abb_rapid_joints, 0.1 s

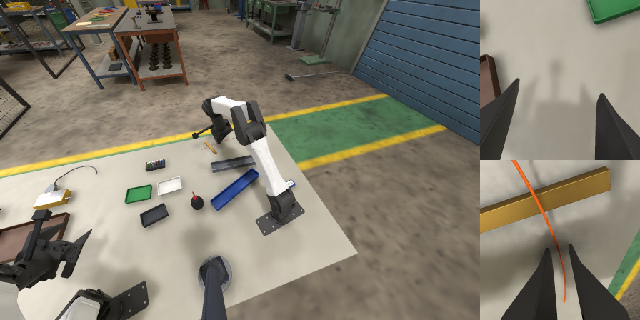R joints 6 49 58 66 104 91, 560 -246 15, 14 -24 -96, 99 9 12, 18. L joints -41 -43 151 41 56 104, 296 330 120, 69 -15 -71, -55 -74 -38, 75. Camera -92 -37 642, 57 -31 -76, -47 -88 0
T_ROB_R: MoveAbsJ [6.2,49.3,57.8,66.1,104.5,91.2], vmax, fine, tool0;
T_ROB_R: g_MoveTo 18.1;
T_ROB_L: MoveAbsJ [-40.6,-42.9,151.2,40.9,55.7,104.1], vmax, fine, tool0;
T_ROB_L: g_MoveTo 75.0;

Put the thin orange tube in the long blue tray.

T_ROB_R: MoveAbsJ [6.2,49.3,57.8,66.3,104.5,91.3], vmax, fine, tool0;
T_ROB_R: g_MoveTo 14.1;
